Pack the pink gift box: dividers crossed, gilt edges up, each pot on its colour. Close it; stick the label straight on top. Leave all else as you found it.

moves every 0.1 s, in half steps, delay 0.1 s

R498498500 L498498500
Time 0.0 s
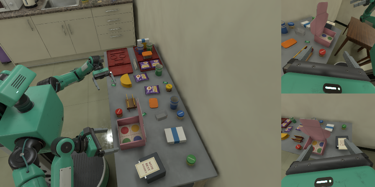C546 R453679352571556542553496415110e412702254 L428704464542543420414491450110e345742543

R498496500 L498496500
R498490500e500492500 L498490498e502490500
R498480498e498482500 L498480498e500480500
R496470498e498472500 L496468500e500470498
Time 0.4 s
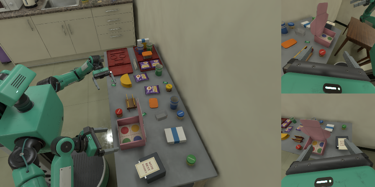C546 R454678353571556542553497415110e412702255 L428703464542543420414491450110e345741543

R496462498e500464500 L496460500e500464498
R498452500e502456502 L498454498e504456500
R498444500e506452504 L498446498e506450504
R498444500e506452506 L498444500e508448503
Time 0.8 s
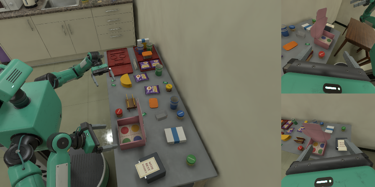C546 R453669352571556542553496415110e412694255 L428694464542543420414491450110e345734543

R498452500e502456502 L498452500e504454502
R498456498e500460500 L498456500e502458500
R498454498e500460500 L498456500e502458500
R498458500e500460500 L498458500e502460500
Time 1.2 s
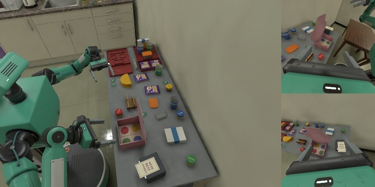C546 R453659352571556542553497415110e413684255 L428684465542543420414491450110e346724543

R498460500e500462500 L498460498e502462500
R498460500e500464500 L498460498e502462500
R498460498e500464502 L498460500e502460498
R498456498e502460502 L498456500e502458500
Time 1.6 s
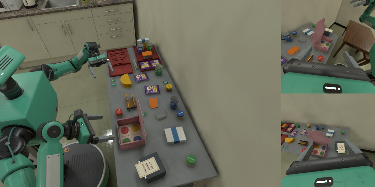C546 R454651352571556542553497415110e413676255 L428676464542543420414491450110e346715543

R496456500e500460502 L498456500e502458500
R496458500e500460500 L498458498e500460500
R498456500e500458500 L498456500e500458500
R498458498e498460500 L496458498e500460498
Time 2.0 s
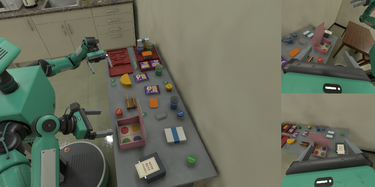C546 R453642353571556542553496415110e413667255 L428667464542543420414491450110e346707543

R498452498e500456500 L498452500e502456500
R496454498e500458500 L498454498e502456500
R498452500e502456502 L498452500e502454500
R498454500e500456502 L496454500e500454500
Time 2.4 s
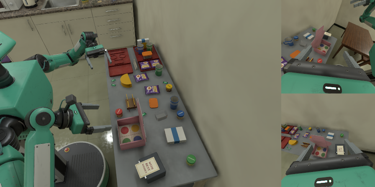C546 R453632352571556542553496415110e413658255 L428658464542543420414491450110e346697543

R498454500e500456500 L498454500e500456500
R496456498e500458500 L498456498e502458500
R496454498e500458500 L498456498e502458500
R498458500e500460500 L496458498e502458500
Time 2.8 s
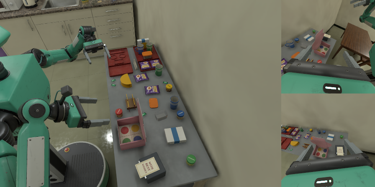C546 R453623352571556542553496415110e413649255 L428649464542543420414491450110e346688543

R498462500e498462500 L496462500e500462498
R498470500e494466496 L498470500e496468496
R496480498e494478496 L498480500e496478496
hold
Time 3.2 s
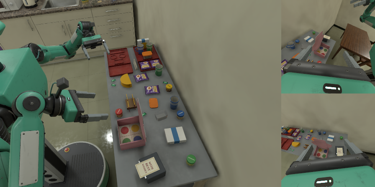C546 R453616353571556542553496415110e412640255 L428642465542543420414491450110e345680543

hold
R500496500
hold
hold
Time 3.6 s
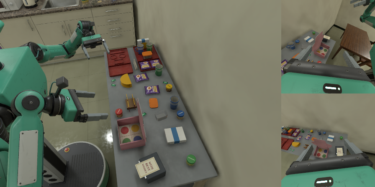C546 R454616352571556542553497415110e412639254 L428641465542543420414491450110e345679543

hold
R496498498 B501505496
B503515490
L498498502 B506528481
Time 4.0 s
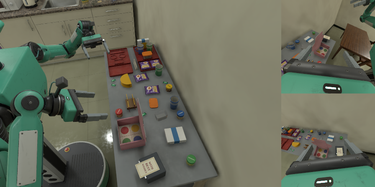C546 R453616352571556542552497415110e411639255 L429641464541544420414491451110e345679543

B509539474
B512548467
B514556462
B516562458
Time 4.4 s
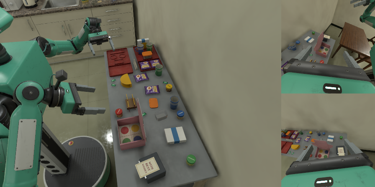C546 R451616360574556536545496411110e404639264 L436641474535543417410491458110e357679556

B517564456
B517566454
B516564455
B516563457
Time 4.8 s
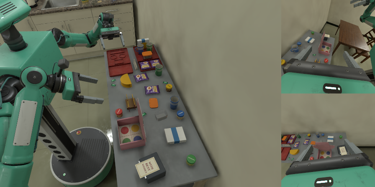C546 R450616372578556526533497406110e390639282 L450641487524543413405491470110e382679578

B514556461
B512549466
B510540472
B507528481
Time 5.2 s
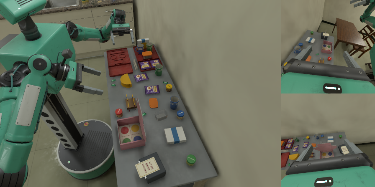C546 R450616382581557517523496403110e380639300 L462641496514543411402491480110e406679595

B504517488
hold
hold
hold
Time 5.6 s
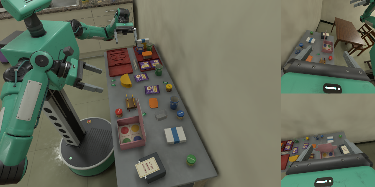C546 R450616384581556514520496402110e376639306 L466641498511543411402491483110e415679600

hold
hold
hold
hold
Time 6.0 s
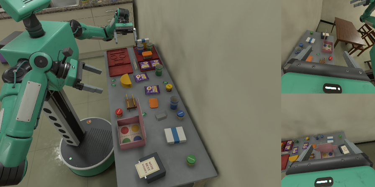C546 R450616384581556515520496402110e377639306 L466641498511543411402491483110e415679600

hold
hold
hold
hold
R497500503500498500500
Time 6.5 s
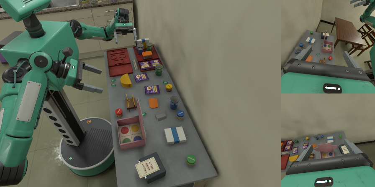C546 R450616384581556515520497402110e377639306 L465641498511543411402491483110e415679600

R497502508498494501500
R496508515497488503500
R494512525498480505500e497502499
R492516535499472507500e493496499
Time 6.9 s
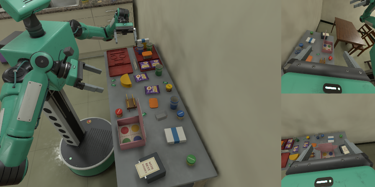C546 R450617385580558518524496403110e377640307 L466641498511543411402491483110e415679600

R489520543497466508500e492494497
R485522549499458507500e494500501
R481522555503454507500e490504498
R478518561507450506500e490498498
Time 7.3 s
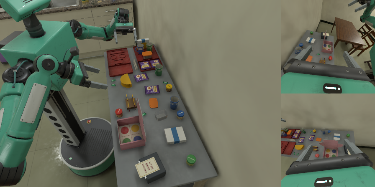C546 R448621394570562535547496412110e376639306 L466641498511543411402491483110e415679600

R473510565511446504500e492496497
R470500564518444501500e490500498
R470490564525446497500e487500495
R474480558533450491500e486502498
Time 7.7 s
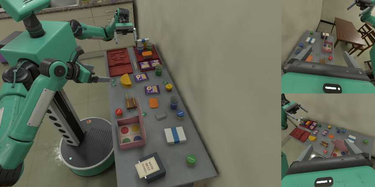C546 R444623407550560562576504435110e374639305 L466641498511543411402491483110e415679600

R482466548538458487500e488506497
R495454537546466485500e485500496
R509444524552478483500e486498498
R528440504553492480500e483498497
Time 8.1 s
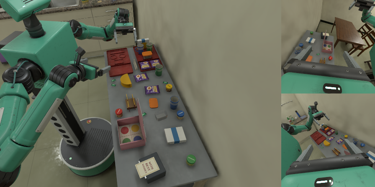C546 R440617417530536588593511464110e371639305 L466641498511543411402491483110e415679600

R548442484553506480500e483500497
R569450464549520482500e486502498
R589468444543534484500e486504498
R602488424535546490500e483502497
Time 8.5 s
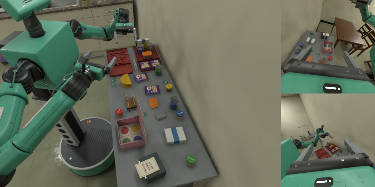C546 R451606415535498594593511466110e367638304 L465641498511543411402491483110e415679600

R609512408525556497500e483498497
R611542392516562506500e484502499
R605570383504564514500
R593598378495562522500e483498497
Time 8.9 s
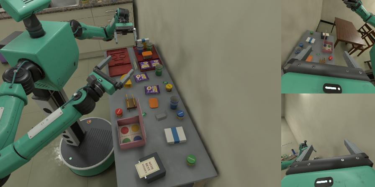C546 R474608396566480572575518436110e363638303 L466641498511543411402491483110e415679600

R574618380487558528500e486498498
R554640383478552539500e486498498
R531648391474546543500e488498499
R508652399472536548500e488498499
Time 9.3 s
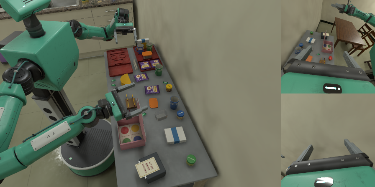C546 R491632371592501539538522410110e359638303 L466641498511543411402491483110e415679600

R488648413473528550500e488500499
R472642425475520551500e491502500
R460632437476512548500
R452618449480506547500
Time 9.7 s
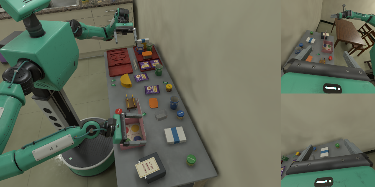C546 R490664352591539516512512401110e356638302 L466641498511543411402491483110e414679600

R451598461484502542500
R451584470488500536500
R455568479490498531500
R462552485492498526500
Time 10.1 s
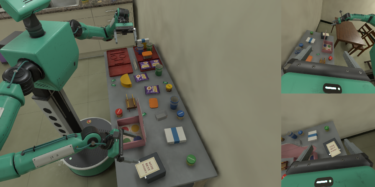C546 R480686343575566508508503400110e354637302 L466641498511543411402491483110e415679600

R471534489495498518500
R480520494497498512500
R488508499
R496500502
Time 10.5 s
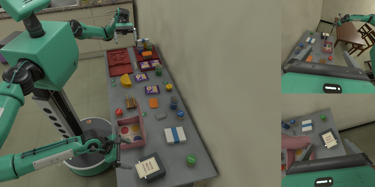C546 R474695340564576506509500400110e353637302 L466641498511543411402491483110e415679600

hold
hold
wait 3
R496496502
hold
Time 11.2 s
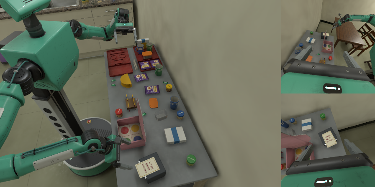C546 R474695340564577506509500400110e353637302 L466641498511543411402491483110e415679600

R496496502
hold
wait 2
L494496496497502499500
L490490487494508496500e508498498
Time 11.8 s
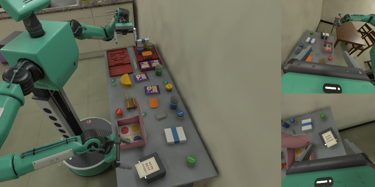C546 R473695340564577506509500400110e353637302 L465641497511543411402491483110e415679600

L483482473489514494500e513492499
L478472462481520493500e516490497
L471462452474524492500e520492495
L467454447467526491500e522490494
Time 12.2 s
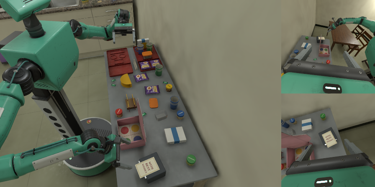C546 R473695340564577506509500400110e353637302 L462637491502534406400494496110e417678600

L466444445461528492500e526486495
L469436446455526492500e528484494
L477434447452518496500e530482493
L490432450450510501500e532480492
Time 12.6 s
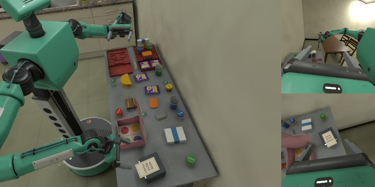C546 R473695340564577506509500400110e353637302 L455625479484506401401501516110e422675599

L509436452452502505500e533478491
L530448455456490509500e533474491
L551468457465478514500e532472492
L571496458476468520500e531470495
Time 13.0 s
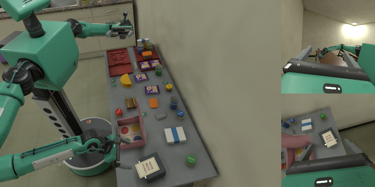C546 R473695340564577506509500400110e353637302 L458613469486473405401502514110e429669597

L585526461490460522500e529468496
L593562463505454526500e525468497
L595598467523452527500e525464497
L587632478539454526500e522464496
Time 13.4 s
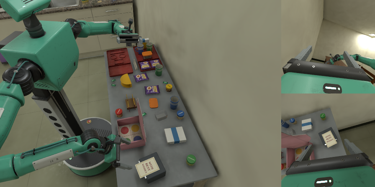C546 R473695340564577506509500400110e353637302 L476620460518469407402485486110e434663596

L573658491554458526500e522460499
L552674507562466524500e519460498
L529684524571474525500e518458501
L508682541573484524500e515460500
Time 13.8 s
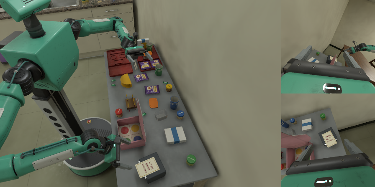C546 R473695340564577506509500400110e353637302 L491653457545510412414481453110e438656596

L488670554573492524500e513464500
L474652563568498524500
L463628563561504522500
L459608563554508521500
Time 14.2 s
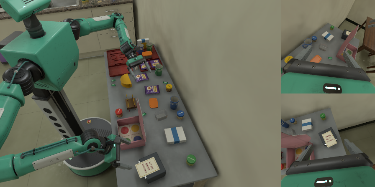C546 R473695340564577506509500400110e353637302 L489688468545557431418495443110e440649597

L459584559544508519500
L464562550534508517500
L471542538524506513500
L482522524514504507500e505486497
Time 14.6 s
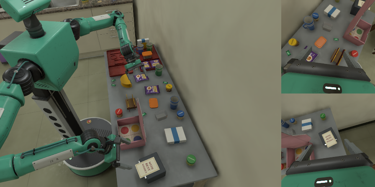C546 R473695340564577506509500400110e353637302 L481705479533580450415501447110e441645597

L491508509506502504500e506492495
hold
hold
hold
